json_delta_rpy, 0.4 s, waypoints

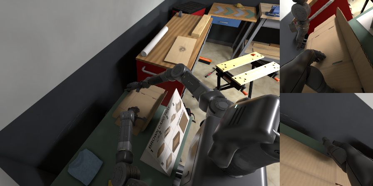R 600 -469 780, 18 10 -98, 98 -15 16, 0, tips 64 96 80, 23 80 105, 4 84 111, -13 79 106, -32 68 91. L 441 -241 815, 1 -3 -100, -24 97 -3, 96, tips 15 13 122, 21 -105 124, 4 -107 125, -12 -106 122, -28 -105 102. Base. Camera 167 184 1689, 31 -57 -76, -89 -46 -2

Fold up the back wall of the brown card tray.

{"right": {"position": {"x": -14.0, "y": 0.6, "z": -13.7}, "rotation": {"roll": 1.0, "pitch": 0.0, "yaw": -0.4}, "thumb": {"thumb_x": 0.4, "thumb_y": 0.1, "thumb_z": 0.1}, "index": {"index_x": 0.1, "index_y": -0.4, "index_z": 0.3}, "middle": {"middle_x": 0.0, "middle_y": -0.1, "middle_z": 0.0}, "ring": {"ring_x": -0.2, "ring_y": 0.0, "ring_z": 0.1}, "little": {"little_x": 0.2, "little_y": 0.3, "little_z": 0.2}}, "left": {"position": {"x": -1.0, "y": 6.1, "z": -15.0}, "rotation": {"roll": 1.0, "pitch": 0.5, "yaw": 0.1}, "grip": 0.93, "thumb": {"thumb_x": 1.0, "thumb_y": -4.6, "thumb_z": 0.4}, "index": {"index_x": 0.1, "index_y": -0.1, "index_z": 0.0}, "middle": {"middle_x": 0.8, "middle_y": 12.2, "middle_z": 2.6}, "ring": {"ring_x": 0.1, "ring_y": 0.2, "ring_z": 0.0}, "little": {"little_x": 0.5, "little_y": -0.5, "little_z": -0.5}}}
